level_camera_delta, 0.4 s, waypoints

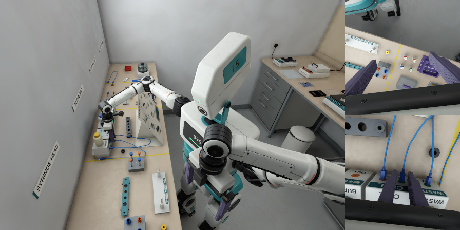R -380 926 880, 0 100 0, 14 0 -99, 26. L 108 576 299, 0 100 0, 57 0 -82, 128. Base. Camera 985, 1 63 78, 100 -2 0

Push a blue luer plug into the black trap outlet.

R508450459500501500500 L501500500 B500500500
